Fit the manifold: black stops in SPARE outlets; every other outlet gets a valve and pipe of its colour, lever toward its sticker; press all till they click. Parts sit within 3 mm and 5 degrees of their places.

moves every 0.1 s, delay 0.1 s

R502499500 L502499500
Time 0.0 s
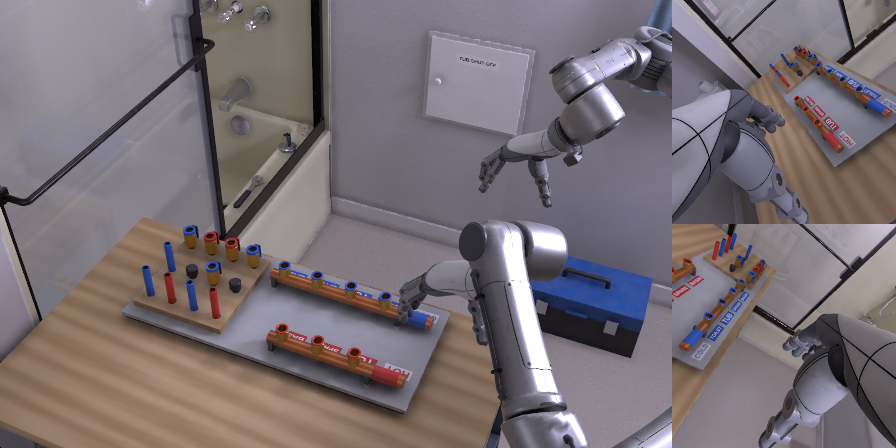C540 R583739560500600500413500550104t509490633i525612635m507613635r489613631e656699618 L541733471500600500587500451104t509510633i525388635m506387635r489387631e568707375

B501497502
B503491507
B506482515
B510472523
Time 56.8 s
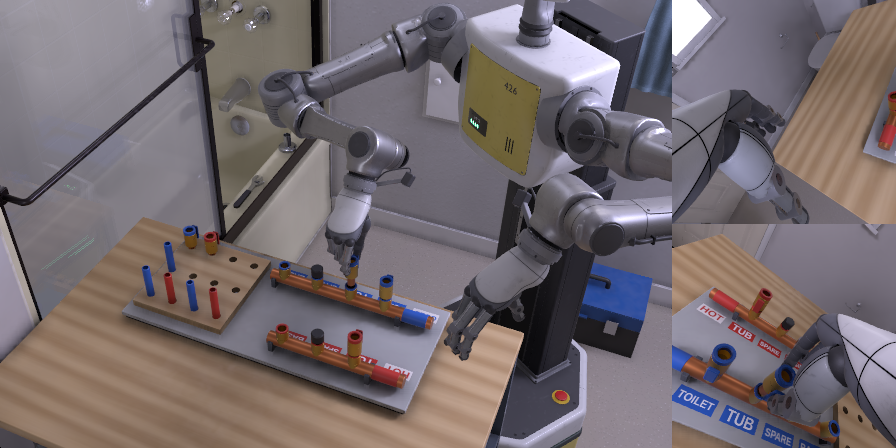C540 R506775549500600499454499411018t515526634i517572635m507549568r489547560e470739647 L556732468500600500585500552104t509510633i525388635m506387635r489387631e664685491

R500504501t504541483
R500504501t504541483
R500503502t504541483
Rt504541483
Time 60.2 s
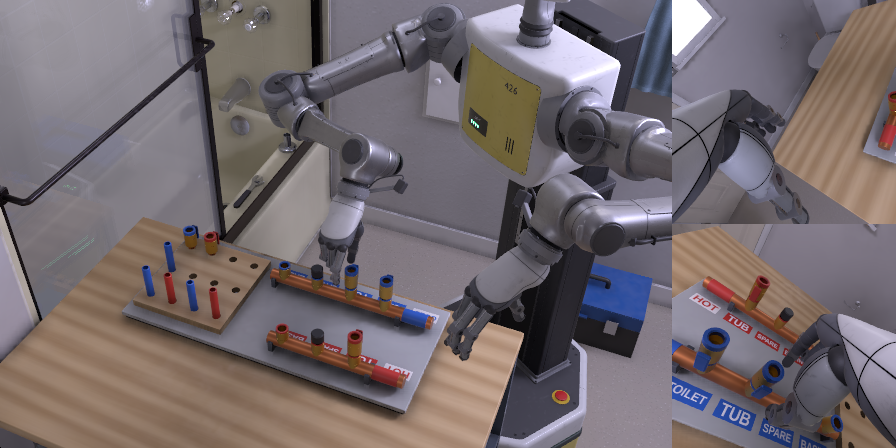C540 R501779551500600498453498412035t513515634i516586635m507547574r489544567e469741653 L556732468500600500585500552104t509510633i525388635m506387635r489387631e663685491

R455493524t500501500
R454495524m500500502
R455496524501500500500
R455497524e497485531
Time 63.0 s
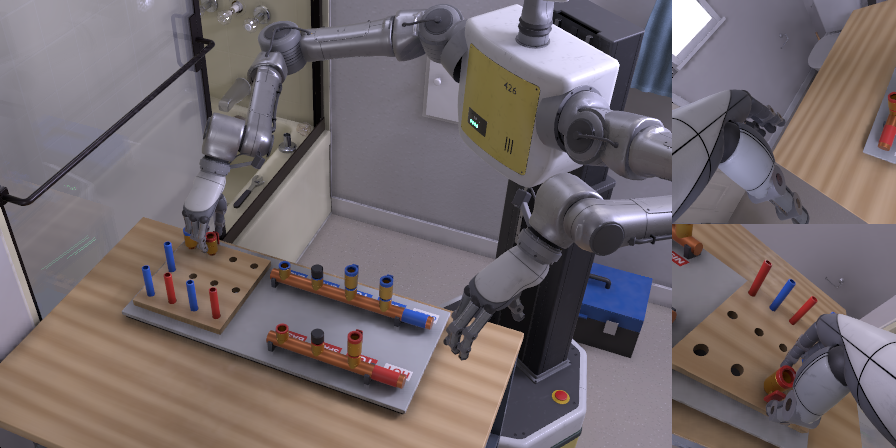C540 R430790585500600500455500410025t514521634i516577635m507547580r489544571e467732692 L556732468500600500585500552104t509510633i525388635m506387635r489387631e664685491

Ri500496500
Rt501503500i500496500
Rt500499500i500499500
Rt501514497i502486496m500500499r500500499
Rt503531491i504471489m500500496r500500497
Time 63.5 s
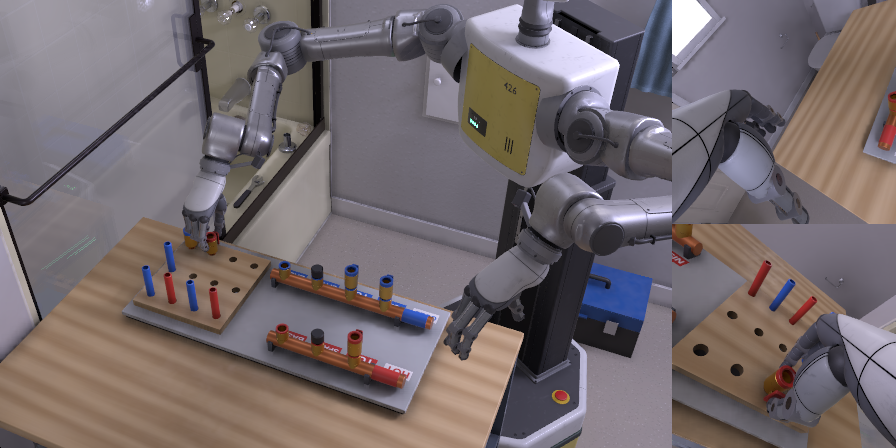C540 R430790585500600500455500410022t514522634i517574635m507547580r489544571e467732692 L556732468500600500585500552104t509510633i525388635m506387635r489387631e664685491

R501495501t505542484i507461482
R501490501t504541484m500500497r500500497
R501481501t503535488i506467487m500500497r500500497
R502475499t502526492i504475491m500500497r500500497
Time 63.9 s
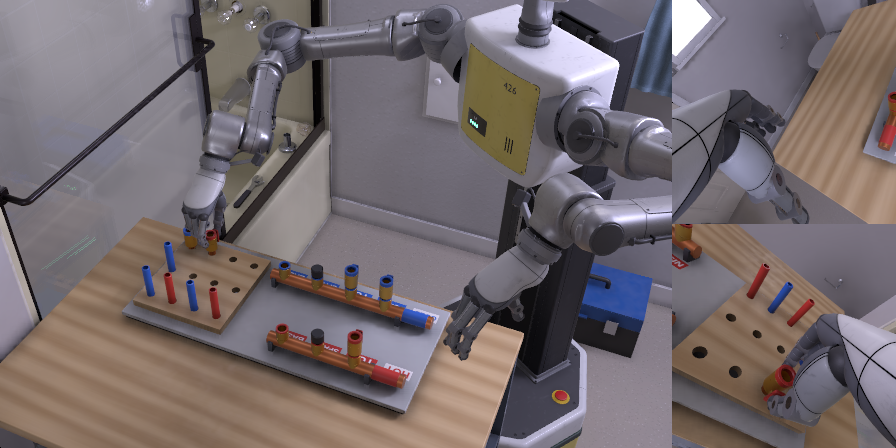C540 R430786584500600500455500410018t515526634i516572635m507547576r489544567e467730693 L556732468500600500585500552104t509510633i525388635m506387635r489387631e664685491

R507474490t501521495i503480494m500500497r500500497
R513477480t501525493i504476492m500500497r500501497
R521484469t502530491i505471490m500500497r500501497
R526488461t503534488i506468487m500500497r500501497e495499466
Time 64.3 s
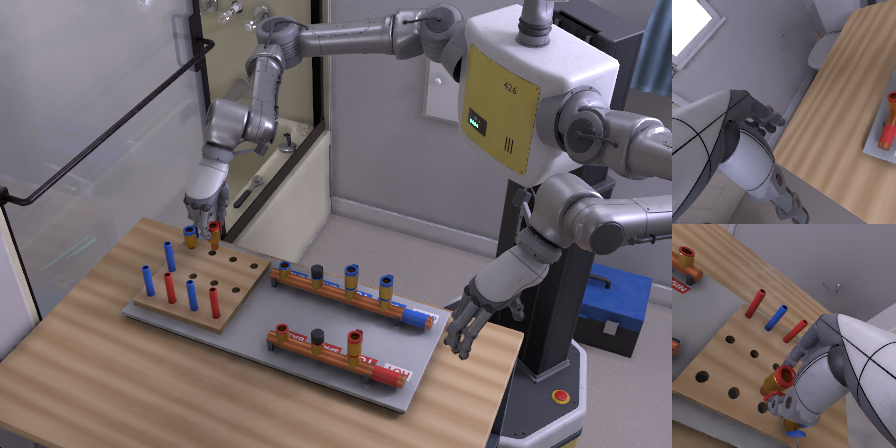C540 R434777578500600500455500411018t514525634i516572635m507547572r489544564e465727689 L556732468500600500585500552104t509510633i525388635m506387635r489387631e664685491

R528490458t504538486i507464484m500500497r500501497
R528490458t504541483i508461481m500501497
R528491458t504541483r500501499
R528491458t504541483
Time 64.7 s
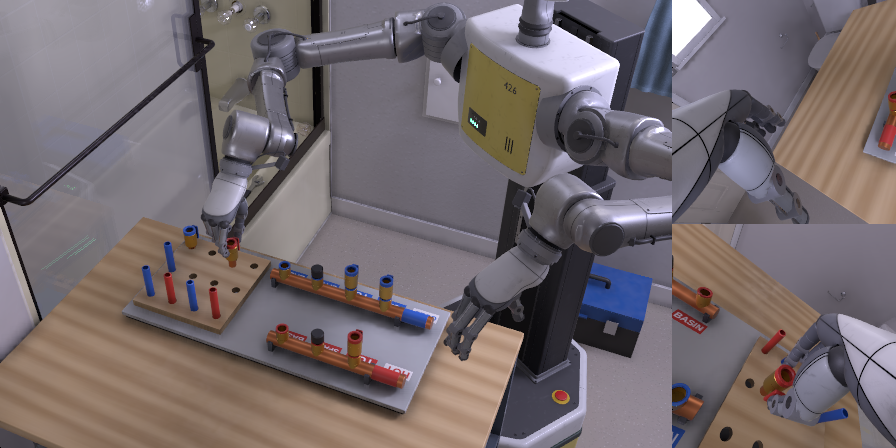C540 R446774560500600500455500410018t515526634i516572635m507548568r489546560e464728674 L556732468500600500585500552104t509510633i525388635m506387635r489387631e664685491

R528490457t504540484
R529490457t504540484e505496455
R528491458t504540484
R528491459t504540483
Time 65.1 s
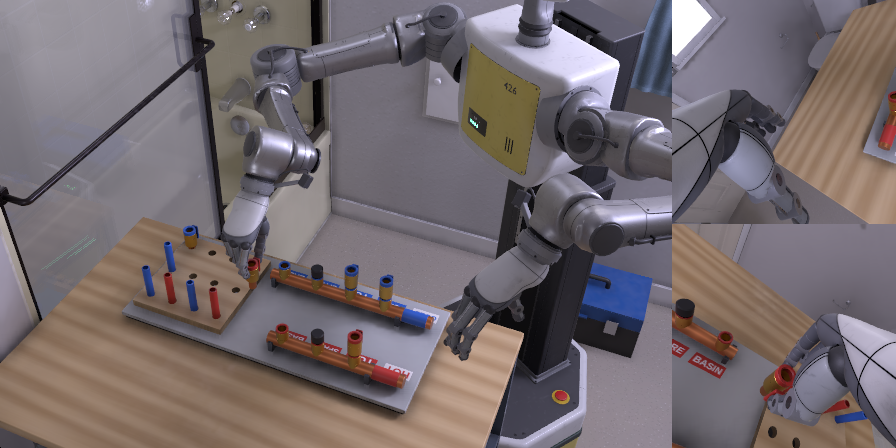C540 R460770538500600500455500411018t515526634i516572635m507548568r489546560e466727650 L556733468500600500585500552104t509510633i525388635m506387635r489387631e664685491

R528493460t504540483
R526496462t503540484
R519502471t503540484
R513508482t503540484i508460481
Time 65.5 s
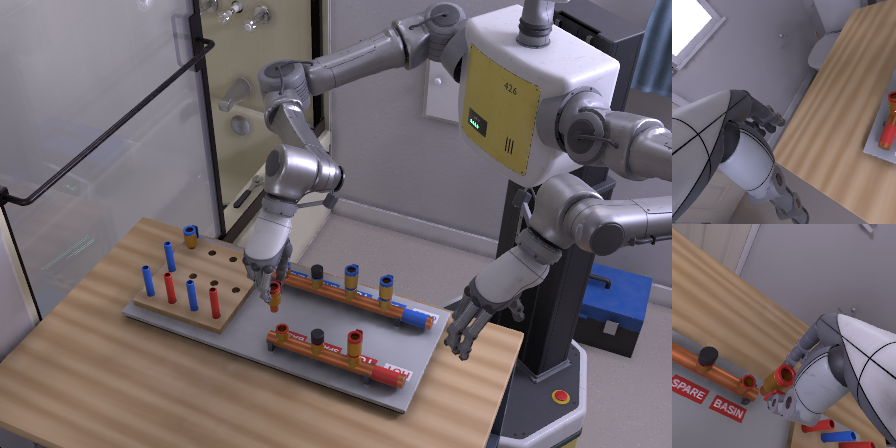C540 R470769523500600500456500410018t515526634i516572635m507548568r489546560e471727637 L556732468500600500585500552104t509510633i525388635m506387635r489387631e664685491

R506509493t503540484
R502506500t503540484
R500502502t503540484
Rt503540484
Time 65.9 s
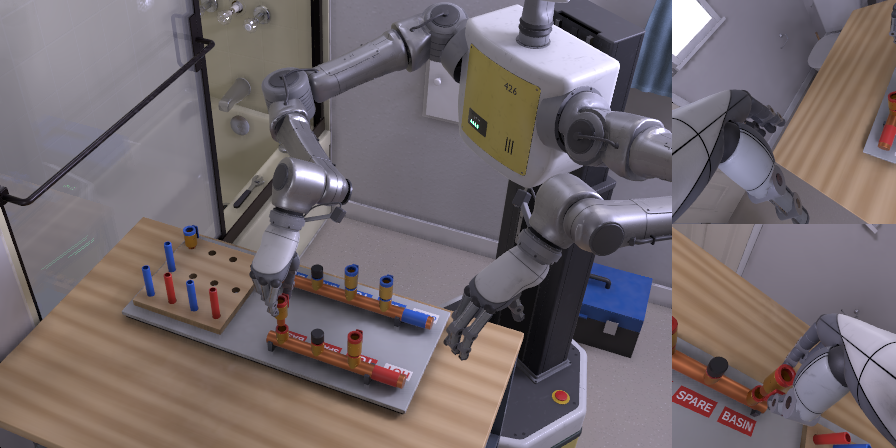C540 R472772519500600500455500411018t515526634i516572635m507548568r489546560e473729631 L556732468500600500585500552104t509510633i525388635m506387635r489387631e664685491

Rt503540484
Rt503540484
R501499502t503540484
R501501503498501499500t503540484
R501503503497501498500t503540484
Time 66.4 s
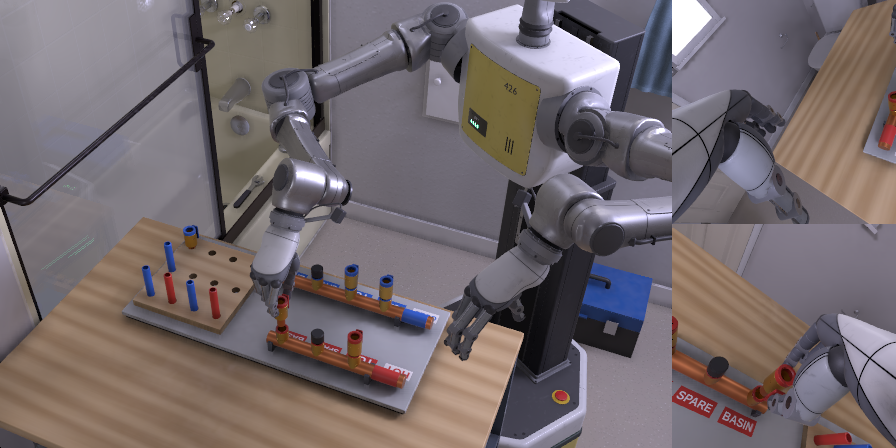C540 R472772519500600500455500410018t515526634i516572635m507548568r489546560e473729632 L556732468500600500585500552104t509510633i525388635m506387635r489387631e664685491

R500504503497501498500t503540484e499503504
R500504503498501499500t503540484e500503502
R501504502t502540484
R501505501t502540484
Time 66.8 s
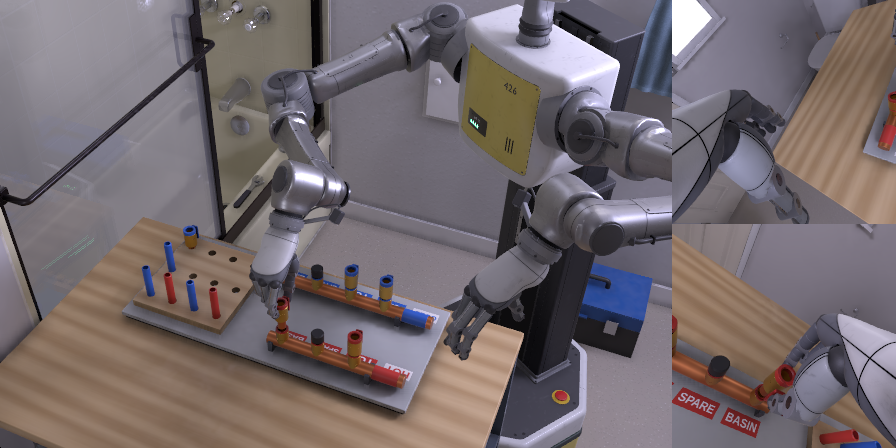C540 R472775520502600496454497411018t515526634i516572635m507548568r489546560e473732634 L556732468500600500585500552104t509510633i525388635m506387635r489387631e664685491

R500505501t502540484
R500505502t502540484
R501504502t502540484
Rt502540484
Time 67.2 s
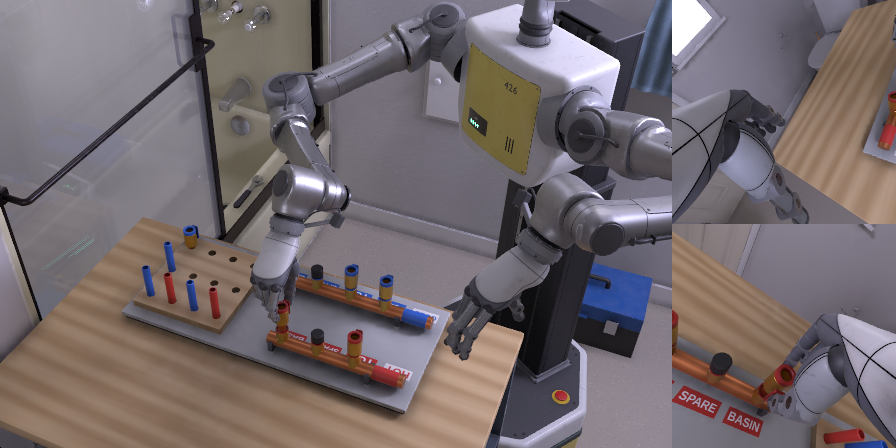C540 R472777520502600496454497411018t515526634i516572635m507548568r489546560e473733634 L556732468500600500585500552104t509510633i525388635m506387635r489387631e664685491

Rt502540484
Rt502540484
Rt502540484
R500503501t502540484
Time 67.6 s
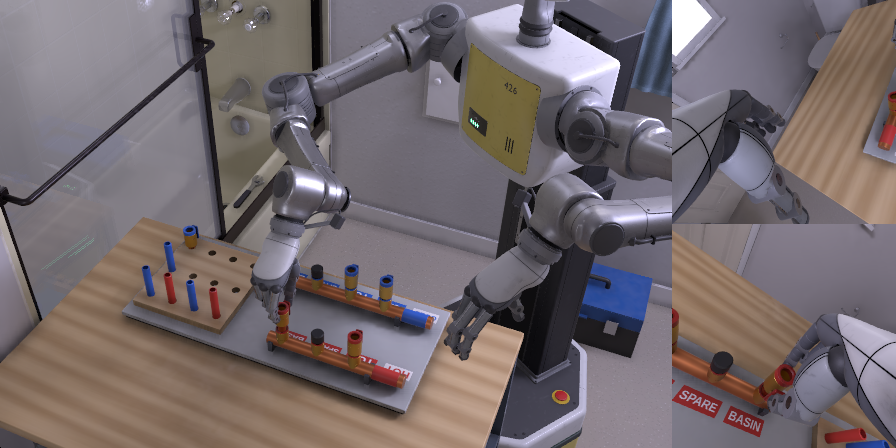C540 R473777520502600496454497411018t515526634i516572635m507548568r489546560e473733634 L556732468500600500585500552104t509510633i525388635m506387635r489387631e664685491

R500510501t502540484
R501514502t502540484
R501515502t502540484
R501516501t501540484
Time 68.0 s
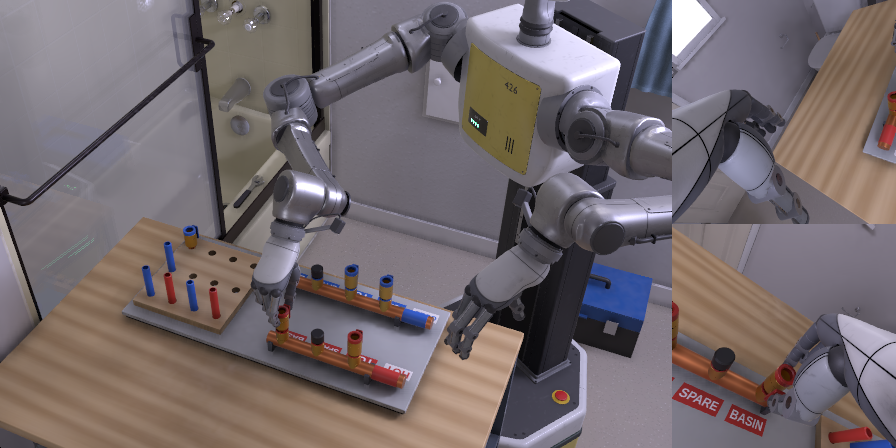C540 R473781520502600496454497411018t515526634i516572635m507548568r489546560e474736634 L556732468500600500585500552104t509510633i525388635m506387635r489387631e664685491

R500517501t501540484
R500519501t505540483
Rt505540484
R501513501t505541484
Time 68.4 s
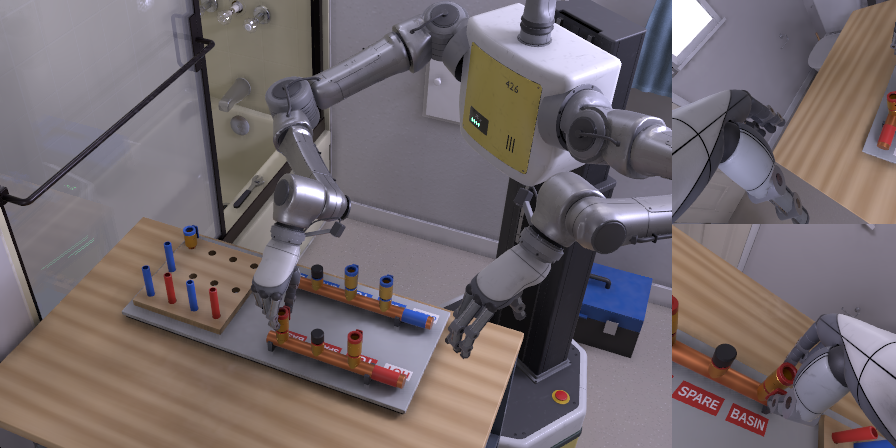C540 R472783520502600495454496411018t515526633i516572634m507548568r489546560e474737634 L556732468500600500585500552104t509510633i525388635m506387635r489387631e663686491

R502506502t505541484
R502504502t505541484
Rt505541484
R502504502t505541484
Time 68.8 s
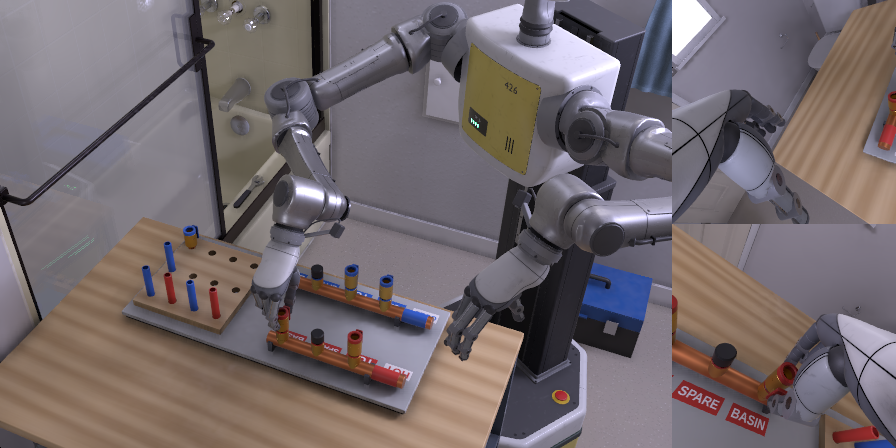C540 R472783520502600496454497411018t515526633i516572635m507548568r489546560e474737634 L556733468500600500585500552104t509510633i525388635m506387635r489387631e663686491

Rt505541484
Rt505541484
R501504501t502522494i504479493
R501503501t500501500i500499500
R501502502t500499500i500501500
R500501502500500500500
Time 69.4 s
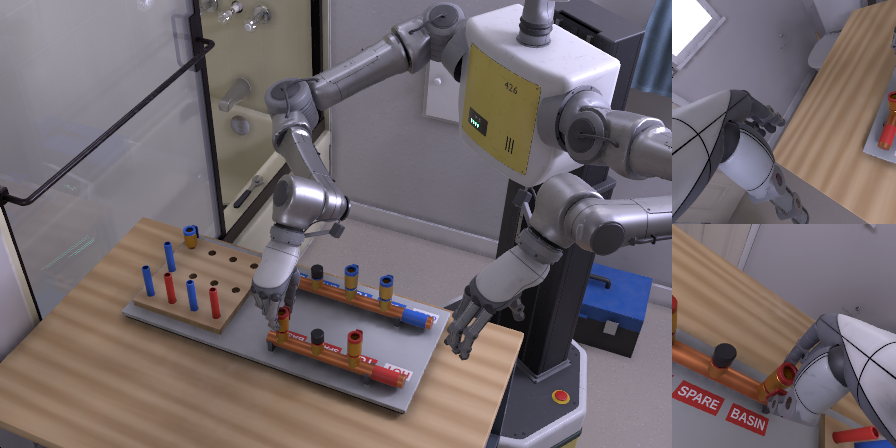C540 R472783520502600496454497411020t514524634i516573635m507548568r489546560e474737634 L556732468500600500585500552104t509510633i525388635m506387635r489387631e664685491

Ri500500499
R501498501t500500499i500501500
R501495502t499496499i500505500m500500501
R501492502t499492500i500510501m500499506r500498505
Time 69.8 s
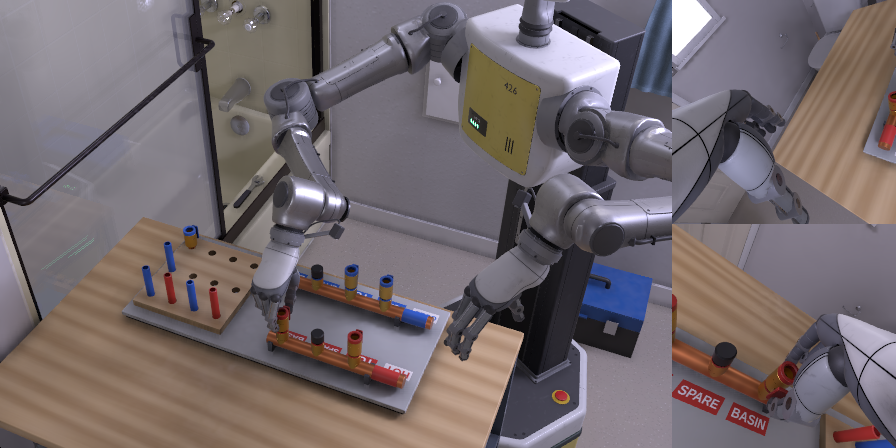C540 R472783520502600496454497411022t514523634i516575634m507548568r489546560e474737634 L556732468500600500585500552104t509510633i525388635m506387635r489387631e664685491

R498485504t498491501i500511501r500497507
R495475508t499495501i500507501m500500506r500497507e494484503
R490471516m500500506r500499506e490479511
R483473525t500501500m500500506
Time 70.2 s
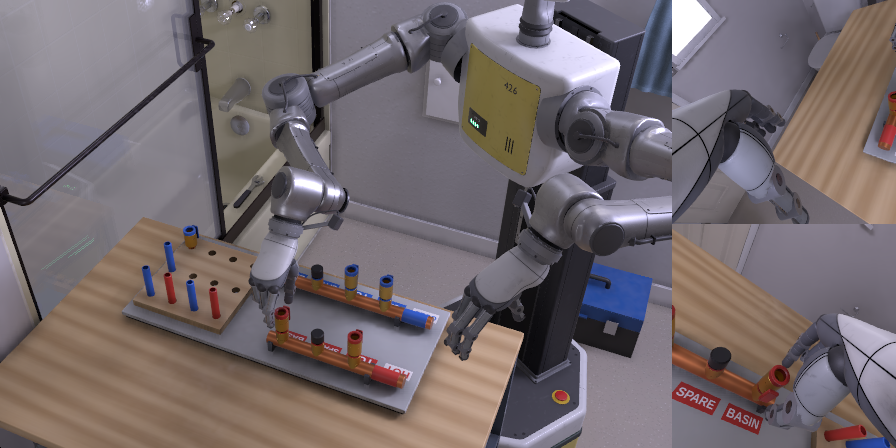C540 R471777521502600496454497411036t513515634i516586636m507547574r489543567e472734635 L556733468500600500585500552104t509510633i525388635m506387635r489387631e664685491

R476482533r500501503
R472493538501500500500
R470500541
R469502542501499500500
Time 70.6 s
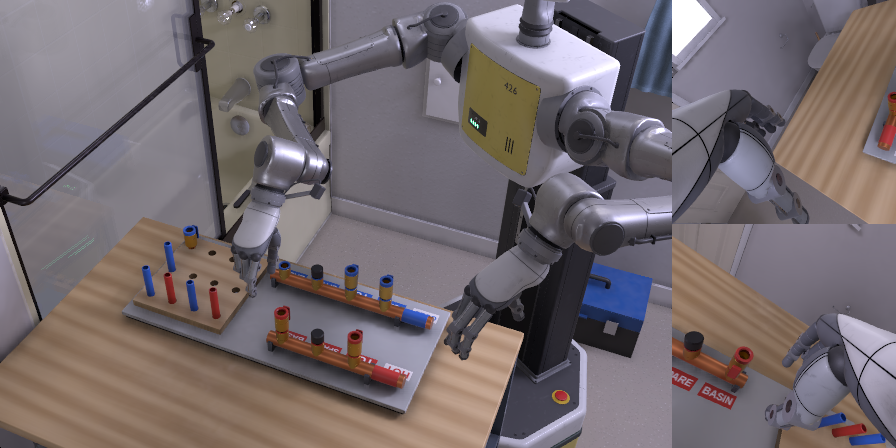C540 R461769534501600496454497411035t513515634i516586636m507547580r489544571e467728648 L556732468500600500585500552104t509510633i525388635m506387635r489387631e664685491

R469502542501499500500
R470502543501499500500e495493536
R469502543
R470503543501500500500
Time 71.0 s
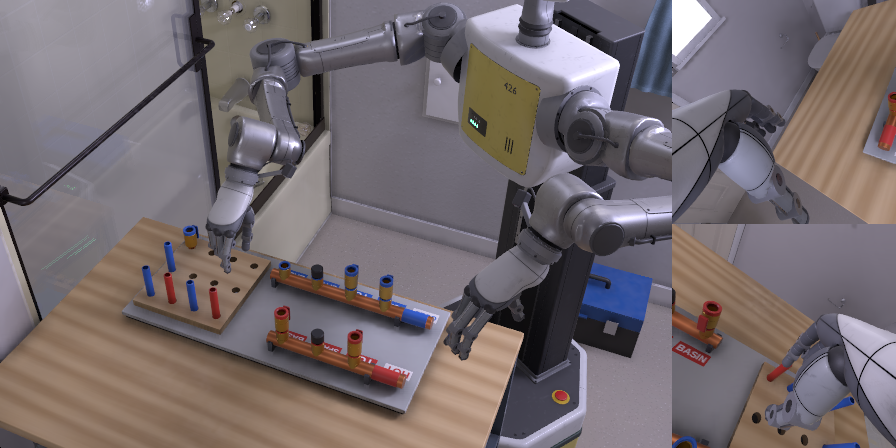C540 R446771554501600497455498411035t513515634i516586636m507547580r489544571e464726669 L556732468500600500585500552104t509510633i525388635m506387635r489387631e664685491

R469502543502500500500
R469502542
R469502542501500501500
R470502542501499501500
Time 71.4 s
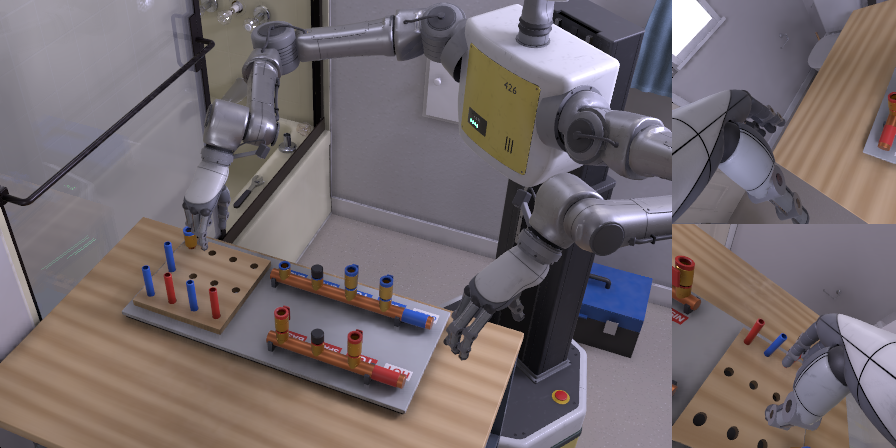C540 R434772570501600499455499411035t513515634i516586636m507547580r489544571e464725680 L556732468500600500585500552104t509510633i525388635m506387635r489387631e664685491

R472503540e503494523
R475504535e503494519
R482505525
R490504514
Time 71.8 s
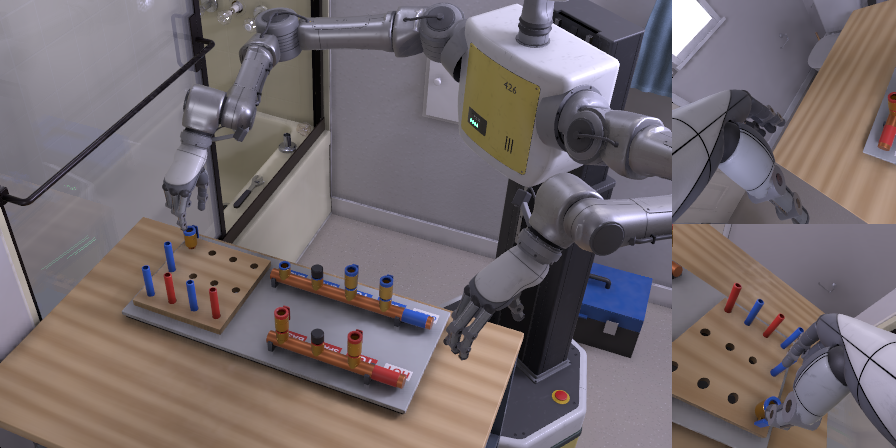C540 R421773586500600499456500410035t513515634i516586636m507547580r489544571e465722692 L556732468500600500585500552104t509510633i525388635m506387635r489387631e664685491

R497502506
hold
hold
hold
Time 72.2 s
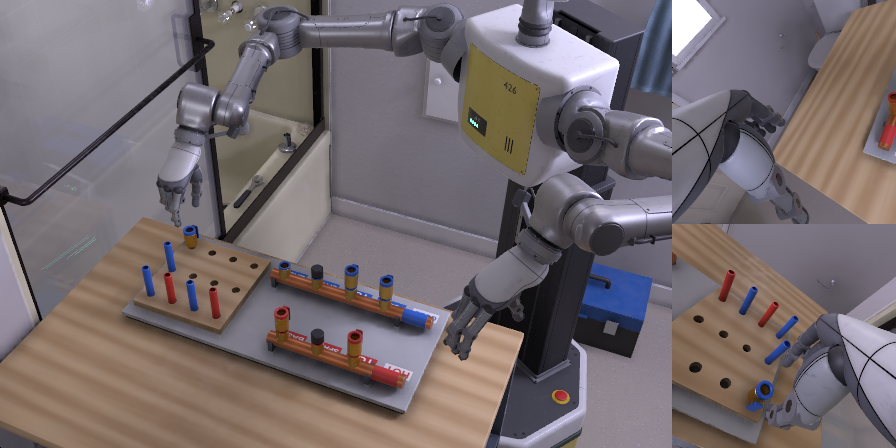C540 R418775590500600500456500410035t513515634i516586636m507547580r489544571e466723694 L556732468500600500585500552104t509510633i525388635m506387635r489387631e664685491

R500499501
R500501501i500498499
R501510501t500504500i500494499
R501521501i500495500
R500528501501500501500i500496500
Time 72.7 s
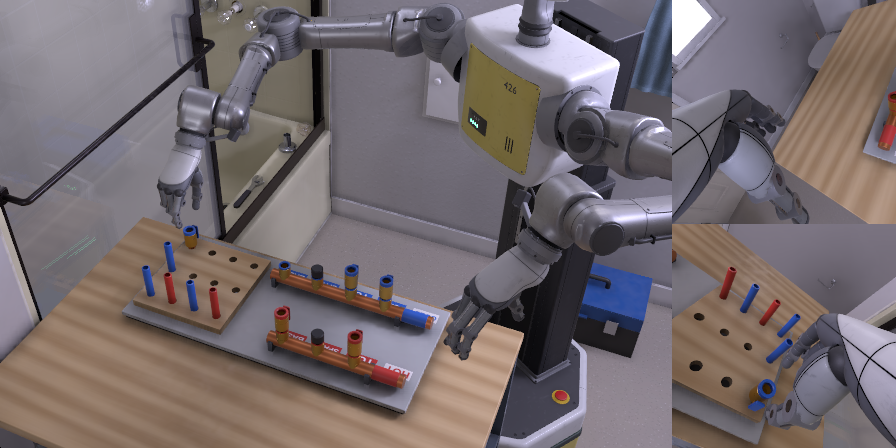C540 R418778590500600500456500410032t513517634i516582635m507547580r489544571e466724694 L556732468500600500585500552104t509510633i525388635m506387635r489387631e664685491

R500529501t500503500i500496500
R501522501t500503500i500495500
R501514502t500503500
R501506501t500504500i500496500
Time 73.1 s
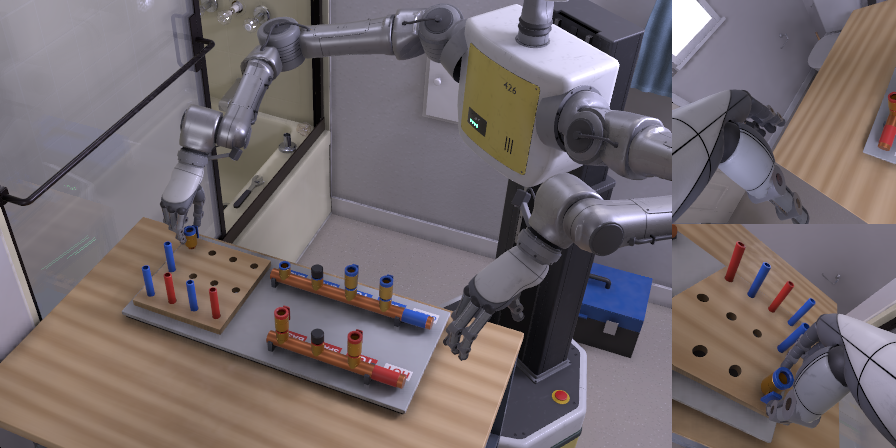C540 R418789590500600501456501410026t514521634i516578635m507547580r489544571e466730692 L556732468500600500585500552104t509510633i525388635m506387635r489387631e664685491

R501501501t500504500i500495500
Rt501504500i500495500
Rt500501500i500499500
Rt501515497i502485496m500500499r500500499
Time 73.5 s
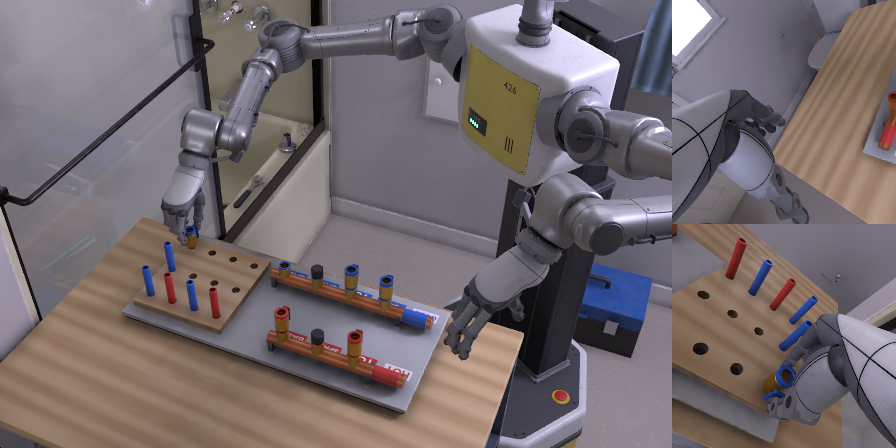C540 R418790590499600501456500410021t514523634i516574636m507547580r489544571e467731692 L556732468500600500585500552104t509510633i525388635m506387635r489387631e664685491

Rt503531490i505471489m500500496r500500497
Rt505543483i507460481
Rt505541483m500500497r500500497
R501495501t505541484i506460481m500500497r500500497
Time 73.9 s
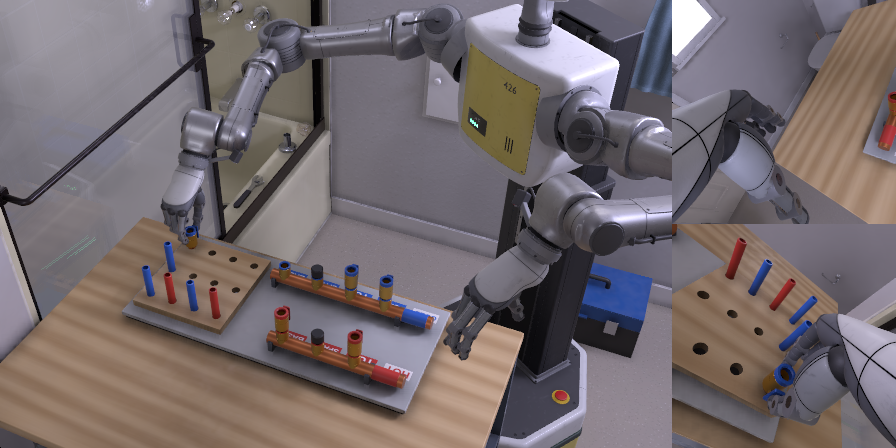C540 R418790590499600501456500410017t515526634i518572635m507547576r489544569e467731692 L556732468500600500585500552104t509510633i525388635m506387635r489387631e664685491

R501489501t504540484m500500497r500500497
R501480500t505540483m500500497r500500497
R504473499t505541483m500500497r500501497
R515472494t504540483m500500497r500501497e498486500
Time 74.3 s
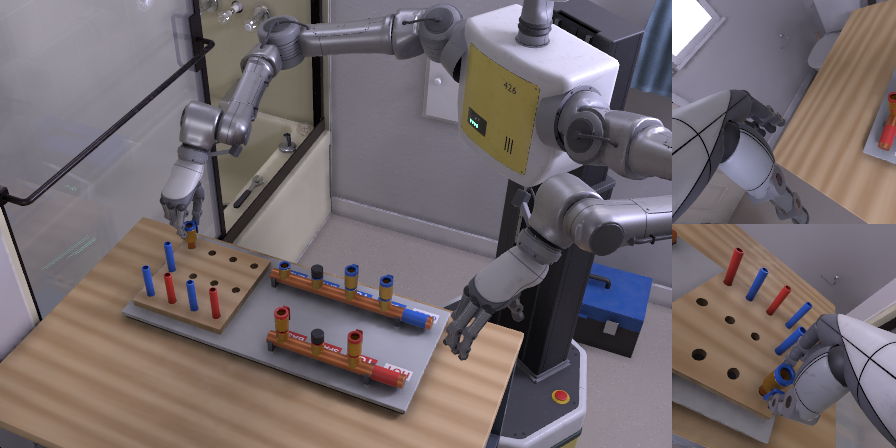C540 R418784590499600501456500410017t515527634i517573635m507547573r489544565e466729693 L556732468500600500585500552104t509510633i525388635m506387635r489387631e664685491

R527477488t504540484m500500497r500501497e498488498
R538482482t504540483m500500497
R544486479t504540483m500501498r500501498
R548488477t504540483m500501498
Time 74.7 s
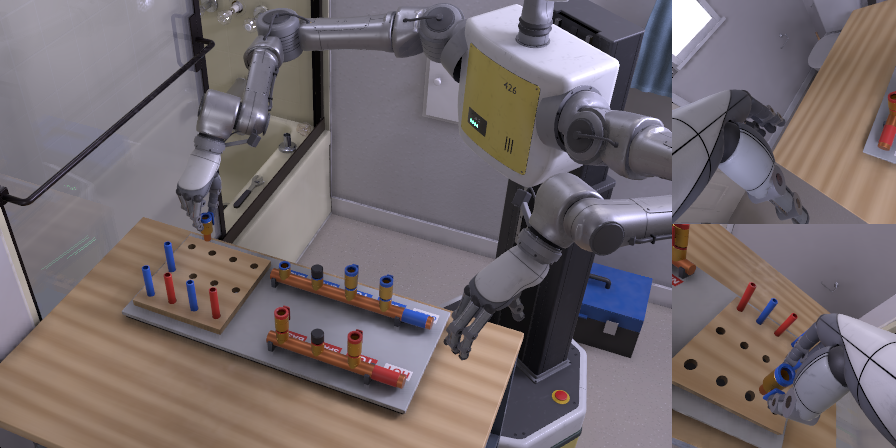C540 R434775582499600501456500410017t515527634i516573635m507548569r489545561e465724692 L556732468500600500585500552104t509510633i525388635m506387635r489387631e664685491

R549488476t504540483r500501499
R549487476t504540484
R549488477t504540484
R548491478t504540483
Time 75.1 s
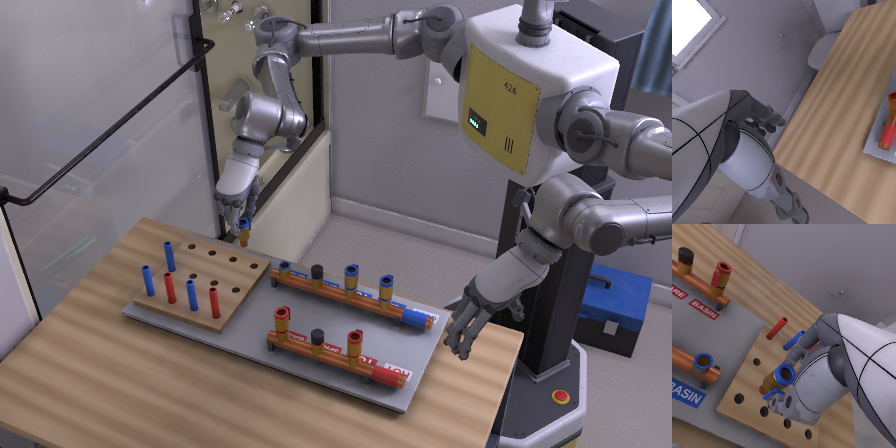C540 R452770573499600501456500410018t515527634i516573635m507549567r489546560e465725686 L556732468500600500585500552104t509510633i525388635m506387635r489387631e664685491

R545494479t504540483
R535502483t504540483
R523509489t504540483e500507485
R512510496t504540483
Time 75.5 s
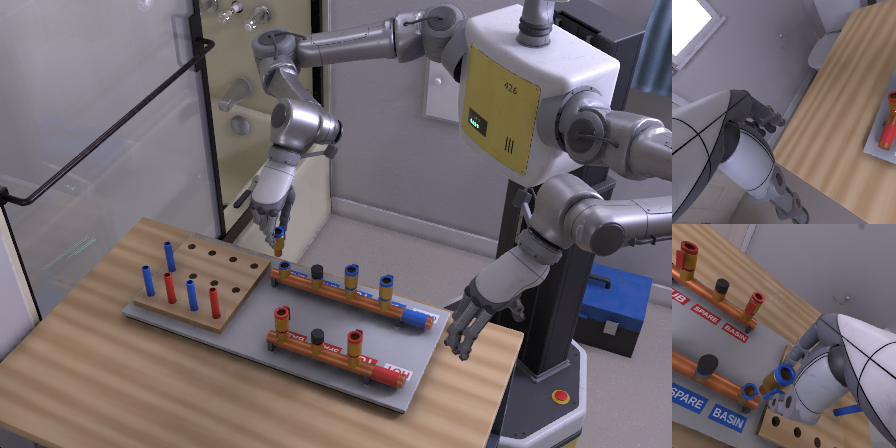C540 R470770564499600501456500410018t515527634i516573635m507549567r489546560e464728675 L556732468500600500585500552104t509510633i525388635m506387635r489387631e664685491

R504506500t504540483
R501503502t504540483
Rt504540483
Rt504540483
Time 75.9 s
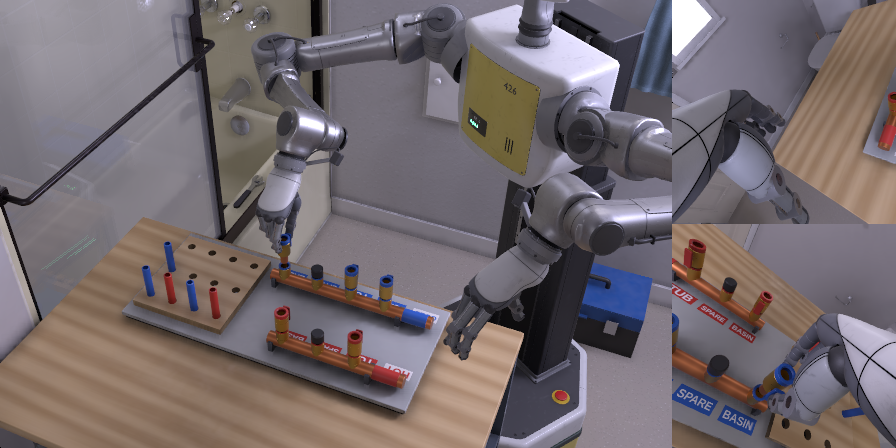C540 R471773564499600501456500410017t515527634i516573635m507549567r489546560e464730674 L556732468500600500585500552104t509510633i525388635m506387635r489387631e664685491

Rt504540483
Rt504540483
R500501503498501499500t504540483
R499503504496502498500t504540483
R499505504t504540483
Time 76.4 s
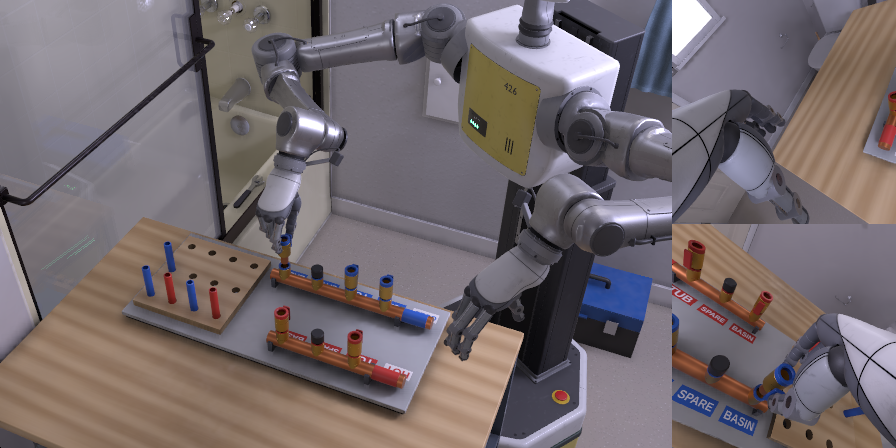C540 R471774564501600499455499411017t515527634i516573635m507549567r489546560e464731674 L556732468500600500585500552104t509510633i525388635m506387635r489387631e664685491

R500505502498501500500t504540483
R501505501t504540483
R501504501t504540483
R500504501t504540483
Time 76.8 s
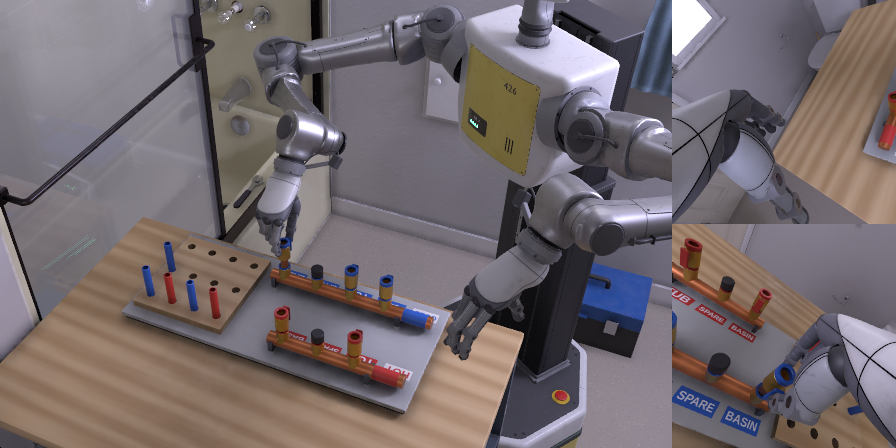C540 R471776564501600496454497411018t515527634i516573635m507549567r489546560e465734676 L556732468500600500585500552104t509510633i525388635m506387635r489387631e664686491

R500505502t504540483
R501505502t504540483
Rt504540484
R500502500t504540484
